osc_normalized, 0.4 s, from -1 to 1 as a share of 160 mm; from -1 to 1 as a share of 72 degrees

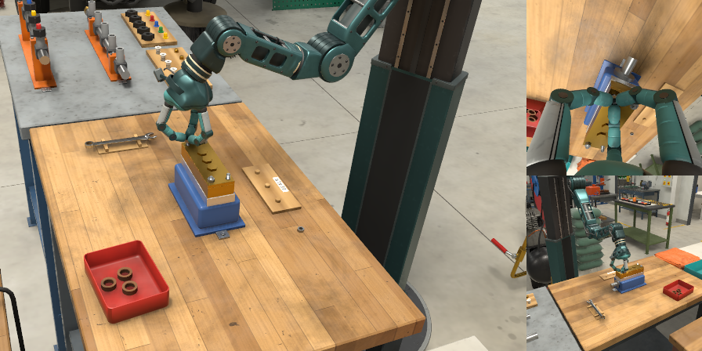R 530 -254 125, -1 0 -100, -79 61 0, 8, tips 0 -12 136, 10 6 136, -11 6 136. Base. Camera 1417 469 807, -72 -43 -55, -56 82 9

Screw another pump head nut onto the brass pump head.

[0.006, -0.001, -0.029, 0.000, 0.000, 0.000, 1.00, 0.000, 0.000, 0.000, 0.000, 0.000, 0.000, 0.000, -0.006, -0.003, 0.000, 0.000, 0.000]
